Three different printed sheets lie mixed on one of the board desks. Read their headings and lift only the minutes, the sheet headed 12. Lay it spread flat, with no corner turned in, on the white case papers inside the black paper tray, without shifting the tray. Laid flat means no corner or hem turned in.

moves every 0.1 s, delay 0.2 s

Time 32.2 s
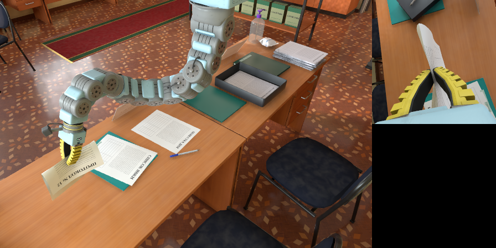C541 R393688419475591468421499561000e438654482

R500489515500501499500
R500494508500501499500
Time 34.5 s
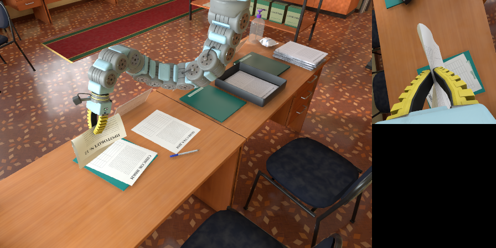C541 R412680452475592470423500564000e453648511

B446501500
B443501500
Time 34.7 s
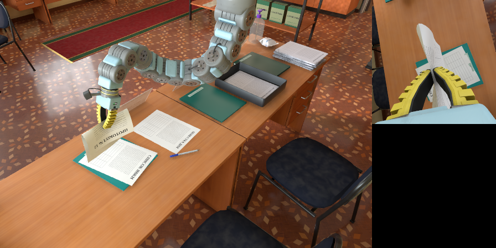C541 R420680459475592470423500564000e460648519

B441501500
B438501500
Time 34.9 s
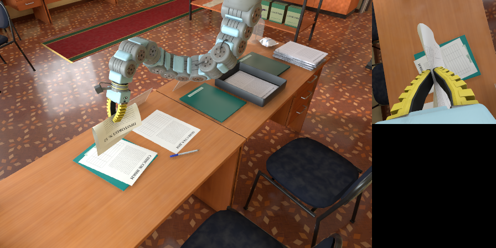C541 R428680469475592470423500564000e468648528

B436501500
B434501499
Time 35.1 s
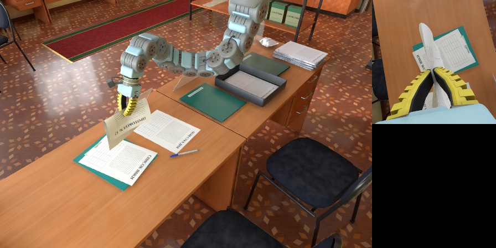C541 R435680476475592470423500564000e477648537

B432501499
B430501500
